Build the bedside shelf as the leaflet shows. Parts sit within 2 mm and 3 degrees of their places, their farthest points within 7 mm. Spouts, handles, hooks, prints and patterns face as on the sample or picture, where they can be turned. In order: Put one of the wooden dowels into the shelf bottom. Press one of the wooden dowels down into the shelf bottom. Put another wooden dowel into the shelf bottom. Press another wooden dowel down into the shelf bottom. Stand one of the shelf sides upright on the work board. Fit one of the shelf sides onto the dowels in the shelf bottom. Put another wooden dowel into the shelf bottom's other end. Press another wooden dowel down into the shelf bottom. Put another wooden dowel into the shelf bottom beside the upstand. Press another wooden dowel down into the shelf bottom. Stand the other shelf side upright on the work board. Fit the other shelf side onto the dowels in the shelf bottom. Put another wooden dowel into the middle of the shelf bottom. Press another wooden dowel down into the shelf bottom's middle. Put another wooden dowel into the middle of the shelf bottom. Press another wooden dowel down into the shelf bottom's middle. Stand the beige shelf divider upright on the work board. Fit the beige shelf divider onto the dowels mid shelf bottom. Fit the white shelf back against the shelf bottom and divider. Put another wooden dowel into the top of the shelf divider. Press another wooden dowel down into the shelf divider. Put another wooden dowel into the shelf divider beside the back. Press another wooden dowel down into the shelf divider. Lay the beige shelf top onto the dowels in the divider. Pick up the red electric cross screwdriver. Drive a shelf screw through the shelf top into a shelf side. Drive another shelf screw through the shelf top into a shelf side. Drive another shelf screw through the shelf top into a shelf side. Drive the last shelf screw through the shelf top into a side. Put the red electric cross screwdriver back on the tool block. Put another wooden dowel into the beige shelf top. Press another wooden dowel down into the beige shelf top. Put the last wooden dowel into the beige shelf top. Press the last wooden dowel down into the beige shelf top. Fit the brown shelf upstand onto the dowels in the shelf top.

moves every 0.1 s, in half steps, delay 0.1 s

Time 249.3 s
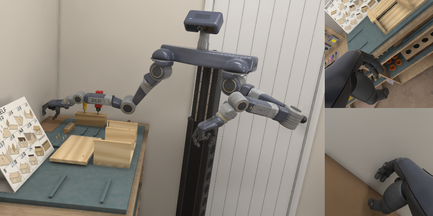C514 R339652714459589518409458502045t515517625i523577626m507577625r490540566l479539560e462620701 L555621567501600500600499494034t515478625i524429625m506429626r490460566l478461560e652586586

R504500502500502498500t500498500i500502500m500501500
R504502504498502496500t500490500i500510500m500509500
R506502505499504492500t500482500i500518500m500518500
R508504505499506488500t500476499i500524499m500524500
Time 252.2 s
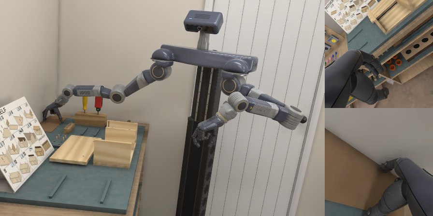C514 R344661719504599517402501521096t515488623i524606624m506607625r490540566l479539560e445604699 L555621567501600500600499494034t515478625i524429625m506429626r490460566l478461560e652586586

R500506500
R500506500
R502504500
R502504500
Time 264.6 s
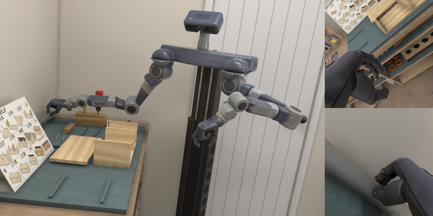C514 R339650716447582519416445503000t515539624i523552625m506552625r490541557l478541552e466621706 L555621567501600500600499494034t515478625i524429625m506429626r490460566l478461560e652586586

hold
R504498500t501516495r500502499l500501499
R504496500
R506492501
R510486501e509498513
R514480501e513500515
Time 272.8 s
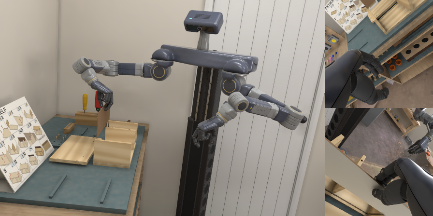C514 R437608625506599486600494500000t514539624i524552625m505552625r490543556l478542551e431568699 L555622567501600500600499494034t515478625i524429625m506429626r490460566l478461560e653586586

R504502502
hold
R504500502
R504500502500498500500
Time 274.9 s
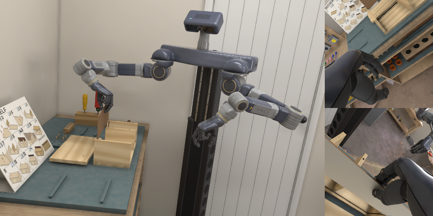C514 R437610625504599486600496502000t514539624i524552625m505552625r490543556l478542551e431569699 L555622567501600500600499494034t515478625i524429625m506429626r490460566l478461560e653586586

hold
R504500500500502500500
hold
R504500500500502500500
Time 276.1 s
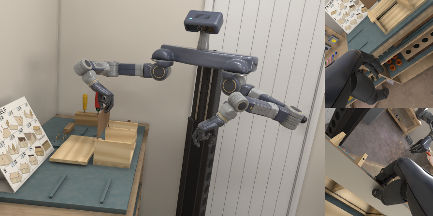C514 R437611625505599485600495500000t514539624i524552625m505552625r490543556l478542551e431569700 L555621567501600500600499494034t515478625i524429625m506429626r490460566l478461560e653586586

R502502502t499516493
R502506504498500502500
R502516504
R502528504498500500500
R502538502
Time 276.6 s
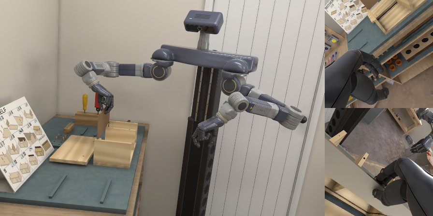C514 R437613626504599484600496500000t514539624i524552625m505552625r490543556l478542551e432570701 L555621567501600500600499494034t515478625i524429625m506429626r490460566l478461560e653586586

R502546502
R502548500e504520500
R502548502e504518500
R502548502e504520498
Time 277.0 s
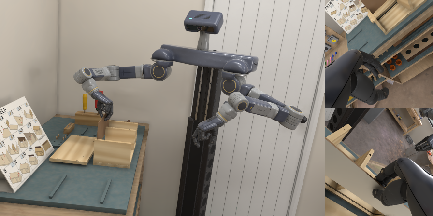C514 R437622626505598483600495500000t514539624i524552625m505552625r490543556l478542551e433576701 L555621567501600500600499494034t515478625i524429625m506429626r490460566l478461560e653586586

R502548502e504522496
R502542500e504520496
R502538502e503518494
R502530502e502514496
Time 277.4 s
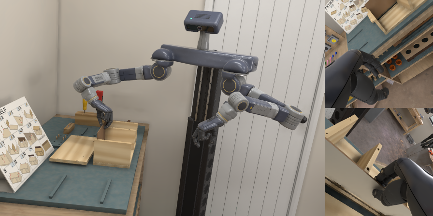C514 R437633626504598483600496500000t514539624i524552625m505552625r490543556l478542551e434580701 L555621567501600500600499494034t515478625i524429625m506429626r490460566l478461560e653586586

R502520500
R502512500
R502508502
hold
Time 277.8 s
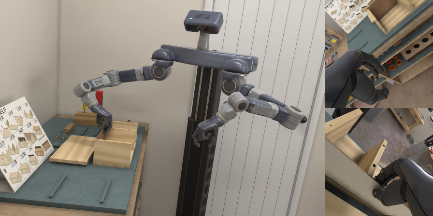C514 R437638626504598483600496500000t514539624i524552625m505552625r490543556l478542551e434583701 L555621567501600500600499494034t515478625i524429625m506429626r490460566l478461560e653586586

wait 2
Rt500508497i499497499m500495498
Rt499500500i500499500m500499500
Rt500499500i500502500m500502500
Rt500498500i500503500m500503500
Rt500497500i500504500m500504500
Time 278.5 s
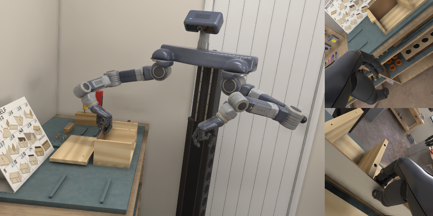C514 R437639626504598483600496500001t514537624i524553625m506553625r490543556l478542551e435583701 L555621567501600500600499494034t515478625i524429625m506429626r490460566l478461560e653586586

Rt500492500i500509500m500509500r500499502l500499501
Rt501489500i500512500m500513500r500497503l501497503
Ri500511500r500498506l501498505
Rt501495500r500499504
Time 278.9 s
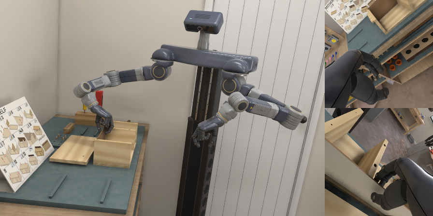C514 R437639626504598483600496500020t514528624i524564625m506564625r490541558l478540553e435583701 L555621567501600500600499494034t515478625i524429625m506429626r490460566l478461560e653586586

Rm501503500r500500503l500500502
Rr500500502l500500503
Rr500500502
Rr500500502l500500503
Rr500500502
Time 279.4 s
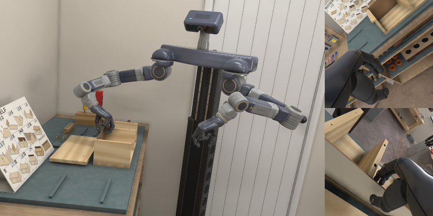C514 R437639626504598483600496500028t515525624i524568625m507569625r490540563l478539557e435583701 L555621567501600500600499494034t515478625i524429625m506429626r490460566l478461560e653586586

R502496500r500500502
R502490500504500502500r500500502l501500501
R502478500510502503500
R502464498518504504500
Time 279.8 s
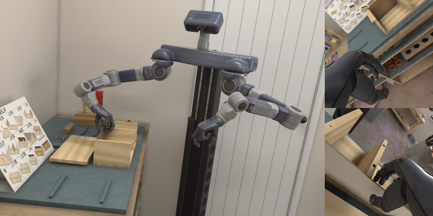C514 R437637626503599485600497500028t515525624i524568625m507569625r490540566l479539559e434582700 L555621567501600500600499494034t515478625i524429625m506429626r490460566l478461560e653586586

R501458492520504504500
R498464482518504504500e482464460
R493478469512504503500e485472454
R488490457e487484446
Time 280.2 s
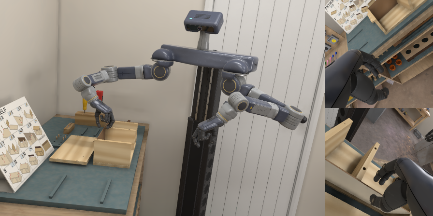C514 R437630623500600498600500497028t515525624i524568625m507569625r490540566l479539560e431576694 L555621567501600500600499494034t515478625i524429625m506429626r490460566l478461560e653586586

R485498448
R483500446
R485500448
R485500448
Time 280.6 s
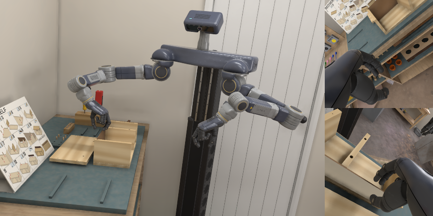C514 R433629612500600500600500496028t515525624i524568625m507569625r490540566l479539560e429574682 L555621567501600500600499494034t515478625i524429625m506429626r490460566l478461560e653586586

R488502459
R494504475
R499502492
R500500500
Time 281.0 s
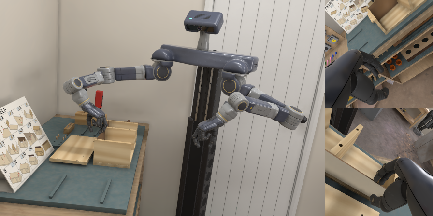C514 R431630604500600500600500496028t515525624i524568625m507569625r490540566l479539560e429574672 L555622567501600500600499494034t515478625i524429625m506429626r490460566l478461560e653586586

hold
hold
hold
R502504502
R502512502
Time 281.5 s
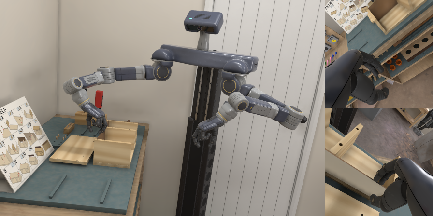C514 R431630604500600499600500496028t515525624i524568625m507569625r490540566l479539560e429574672 L555621567501600500600499494034t515478625i524429625m506429626r490460566l478461560e653586586

R500518502502498500500
R500522502
Ri500501501
R496516502
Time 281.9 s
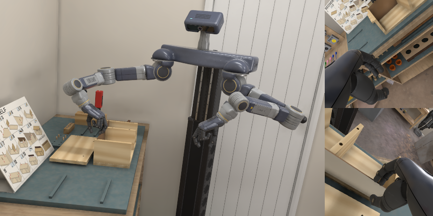C514 R431631604501600500600499497026t515525624i523566624m506567624r490540566l479539560e430575671 L556621567500600500600500494034t515478625i524429625m506429626r490460566l478461560e653586586

R494514501i500503502m500503502
R496512502i500504502m500503502
Rm500503502
R498512502
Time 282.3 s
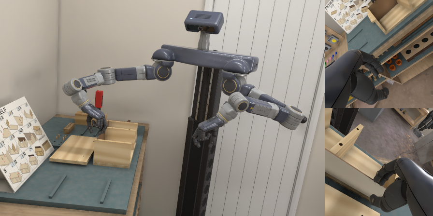C514 R431631604501600500600499497027t515525624i523567625m506567625r490540566l479539560e430575670 L555622567500600500600500494034t515478625i524429625m506429626r490460566l478461560e652586586

R498510502i501504501
Rm500503501
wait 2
R500498504m499502501
R499494506i500503501
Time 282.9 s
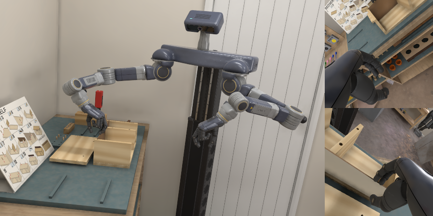C514 R431631603501600500600499497028t515525624i524568626m506569625r490540566l479539560e430575670 L555622567500600500600499494034t515478625i524429625m506429626r490460566l478461560e652586586

R500490518500502504500i500501500
R501486532i500498499m500499499
R503490547m501498499
R505496555
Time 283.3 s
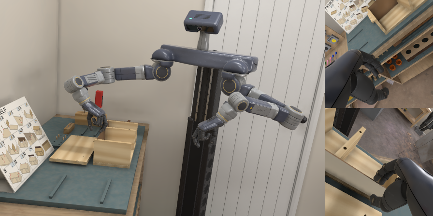C514 R431629608499600500600501496029t515525624i524569626m506570626r490540566l479539560e429575675 L555621567501600500600499494034t515478625i524429625m506429626r490460566l478461560e653586586

R502500557e503500553
R502500557e505500553
R503500555500500500500e505502547
R503502549e508500545
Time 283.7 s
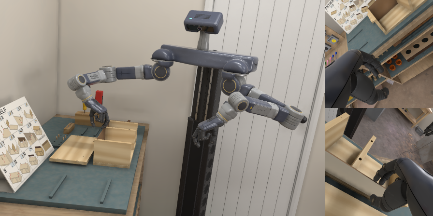C514 R431629620499600500600501496028t515525624i524569625m507569625r490540566l479539560e430575687 L555621567501600500600499494034t515478625i524429625m506429626r490460566l478461560e653586586

R503504534
R502504518
R501502506500500500500
hold
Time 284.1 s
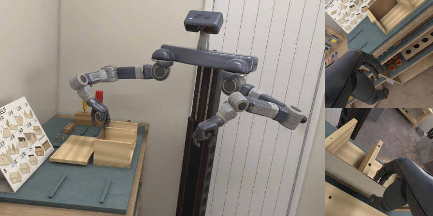C514 R431630626499600500600501496028t515525624i524569625m507569625r490540566l479539560e431575694 L555621567501600500600499494034t515478625i524429625m506429626r490460566l478461560e653586586

hold
hold
R502500502
R502508502
R504516502500500498500
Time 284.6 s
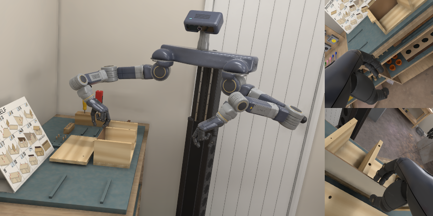C514 R431630626499600500600501496028t515525624i524569625m507569625r490540566l479539560e431575694 L555621567501600500600499494034t515478625i524429625m506429626r490460566l478461560e653586586

R504520500
R502522500i500501501
R498518502
R496512502i500504502m500503501
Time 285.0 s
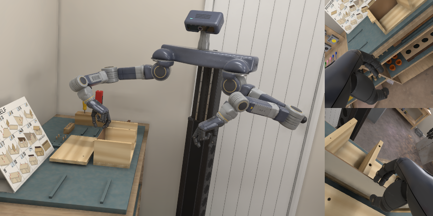C514 R432631626500600500600500496025t515525624i524565624m506566624r490540566l479539560e431577693 L556621567500600500600500494034t515478625i524429625m506429626r490460566l478461560e653586586

Ri500505502m500504502
R498510502i500505502m500504502
Ri500505502m500504502
R500510502i500505502
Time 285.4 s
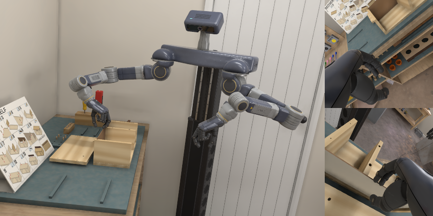C514 R432631626501600500600499496026t515525624i524566625m506567625r490540566l479539560e431577693 L555622567501600500600499494034t515478625i524429625m506429626r490460566l478461560e652586586

R498508502500500502500i500505502
Ri500506502m500503501
Rm500503501
R502510500i500505501
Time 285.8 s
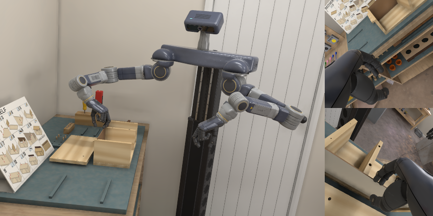C514 R432631626501600500600499496028t515525624i524567626m506569626r490540566l479539560e431577693 L555622567501600500600499494034t515478625i524429625m506429626r490460566l478461560e652586586

hold
Rm500502500
R500500500500500500500i500506500
R500498500
R502496498498500504500i500503500m500499500
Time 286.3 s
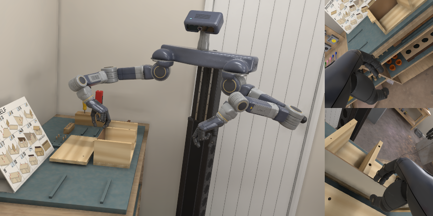C514 R431631626501600501600499497031t515525624i524571626m506570626r490540566l479539560e431577693 L555622567501600500600499494034t515478625i524429625m506429626r490460566l478461560e652586586

R503490486i500497500
R503486474i500496499
R500490460i500496499
R499496450m500499500
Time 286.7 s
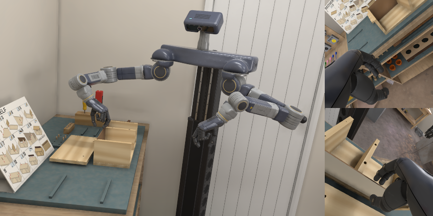C514 R432629622499600500600501496029t515525624i524569625m506569626r490540566l479539560e430576691 L555621567501600500600499494034t515478625i524429625m506429626r490460566l478461560e653586586

R500500444e494494443
R499500446e495490445
R501500450
R500502456
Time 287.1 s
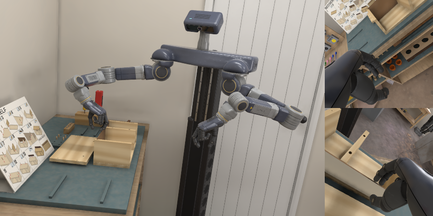C514 R431629610500600500600500496028t515525624i524568625m506568626r490540566l479539560e429575679 L555622567501600500600499494034t515478625i524429625m506429626r490460566l478461560e653586586

R501502470
R502504484
hold
hold
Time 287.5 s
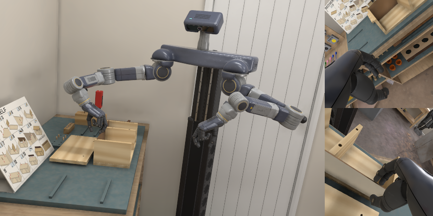C514 R431630603499600500600500496028t515525624i524568625m506568626r490540566l479539560e430575672 L555621567501600500600499494034t515478625i524429625m506429626r490460566l478461560e653586586

hold
hold
R500500502
R500508502
R502516502500498500500
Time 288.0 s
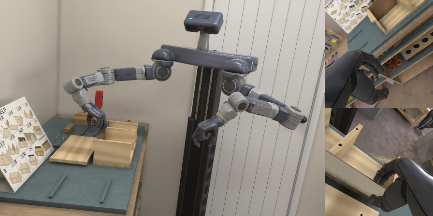C514 R431630603499600499600501496028t515525624i524568625m506568626r490540566l479539560e430575672 L555621567501600500600499494034t515478625i524429625m506429626r490460566l478461560e653586586

R502520502
R500522502
R500520502i500502501
R498514502502500502500i501503502m500504501
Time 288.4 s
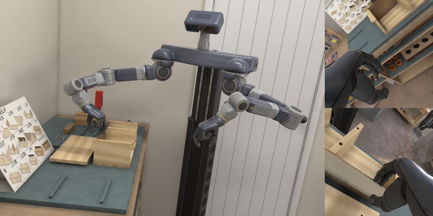C514 R432631603500600499600500497025t515525624i523566624m506565624r490540566l479539560e430576671 L556621567500600500600500494034t515478625i524429625m506429626r490460566l478461560e653586586

R496512502i501504502m501505501
Ri501504502m501505501
R498512504i500504502m501505501
R498510504i500505502m500504502
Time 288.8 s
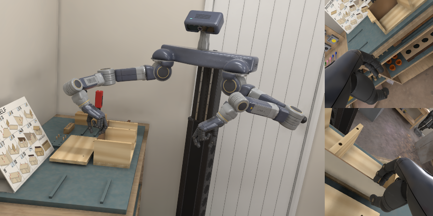C514 R431631603501600500600499497026t515525624i524566625m507567624r490540566l479539560e430576671 L555622567500600500600499494034t515478625i524429625m506429626r490460566l478461560e652586586

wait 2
Ri501505501
R500510502
Rm500501501
Ri501505501m500500501
R500500502500500500500i501506501
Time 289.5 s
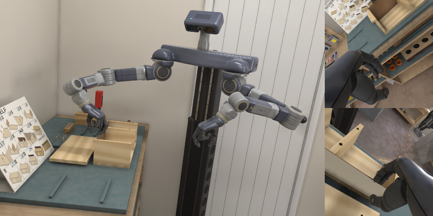C514 R431631603500600500600500498028t515525624i524567625m507570625r490540566l479539560e430576671 L555622567501600500600499494034t515478625i524429625m506429626r490460566l478461560e652586586

Rm499500501
R500502502500502502500i499500500
R500496504500502504500i499496499m499500500
R500492504
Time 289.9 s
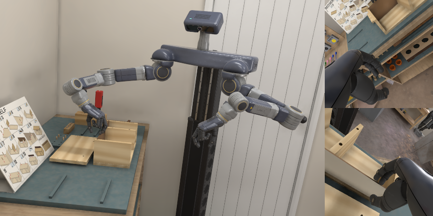C514 R431631603500600500600500497030t515525624i524573626m506569626r490540566l479539560e430576671 L555621567501600500600499494034t515478625i524429625m506429626r490460566l478461560e653586586

R500494502
R500498502m501499499
hold
hold
R502500502
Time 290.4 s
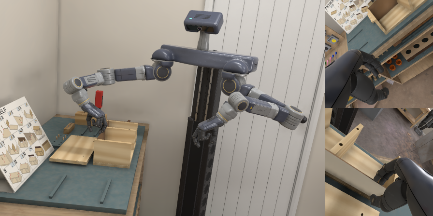C514 R431630604499600500600501497028t515525624i523569625m507568625r490540566l479539560e430576672 L555621567501600500600499494034t515478625i524429625m506429626r490460566l478461560e653586586

R502508502
R502516502
R502520502
R500524502500500500500
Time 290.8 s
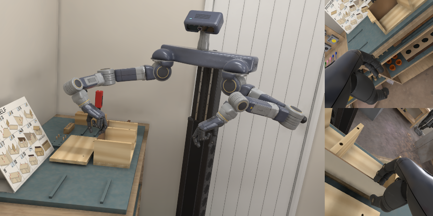C514 R431631604500600500600500497027t515525624i523567625m507568625r490540566l479539560e430576672 L556621567500600500600499494034t515478625i524429625m506429626r490460566l478461560e653586586

R498518502
R496514502m500502502
R494512501i501504502m500503502
Ri501505502
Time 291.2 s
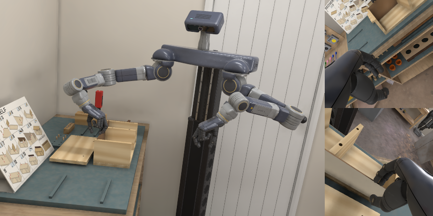C514 R432631604501600500600499497026t515525624i523566624m507567624r490540566l479539560e430577671 L556622567500600500600500494034t515478625i524429625m506429626r490460566l478461560e652586586

Rm499503502
R498510504i501505502
hold
hold
hold
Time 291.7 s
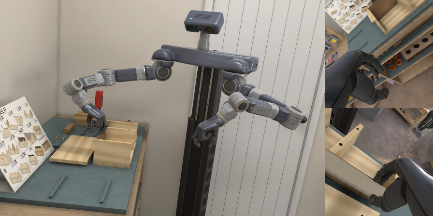C514 R431631604501600500600499497028t515525624i524567626m506569626r490540566l479539560e430577671 L556622567500600500600500494034t515478625i524429625m506429626r490460566l478461560e652586586

R500498502500500502500t500497500i501508501m500505501
R500492504i501509500
R500472504i500504500m500504500
R500452502i499498499m500500499
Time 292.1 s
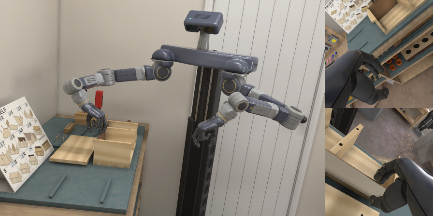C514 R431630604500600500600500497036t515523624i525575626m506573627r490540566l479539560e430577671 L555622567501600500600499494034t515478625i524429625m506429626r490460566l478461560e653586586

R502452502i499496499m500498499
R504464502
R502482502
hold
